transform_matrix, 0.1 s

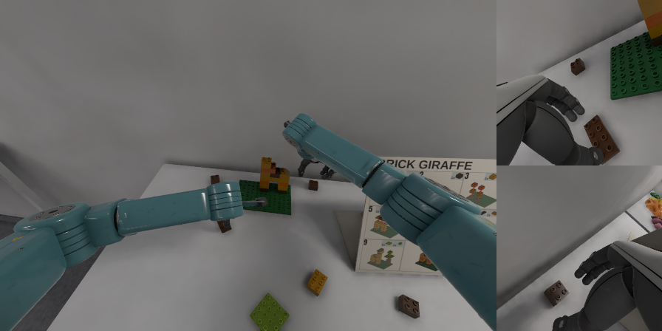R 643 -195 85, 15 9 -99, 12 -99 -7, 62, tips 15 8 124, 21 86 126, 4 86 126. L 497 94 45, 0 0 -100, -88 -48 0, 53, tips 15 -13 124, 21 -81 125, 4 -81 125. Base. Head 2 42. Camera 160 3 548, 74 3 -67, 4 -100 0
right matrix: 0.982 0.118 0.148 0.643 0.105 -0.990 0.089 -0.195 0.157 -0.071 -0.985 0.085; gripper: 0.062; thumb: 0.015 0.008 0.124; index: 0.021 0.086 0.126; middle: 0.004 0.086 0.126
left matrix: 0.479 -0.878 -0.001 0.497 -0.878 -0.479 0.002 0.094 -0.003 0.000 -1.000 0.045; gripper: 0.053; thumb: 0.015 -0.013 0.124; index: 0.021 -0.081 0.125; middle: 0.004 -0.081 0.125
base: 0.000 0.000 0.000
head: 0.036 0.731

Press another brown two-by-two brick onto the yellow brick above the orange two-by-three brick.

right matrix: 0.968 -0.009 0.251 0.648 -0.015 -1.000 0.024 -0.203 0.250 -0.027 -0.968 0.078; index: 0.021 0.085 0.126
left matrix: 0.479 -0.878 -0.002 0.497 -0.878 -0.479 0.002 0.094 -0.003 0.000 -1.000 0.045; middle: 0.004 -0.080 0.125
head: 0.037 0.731
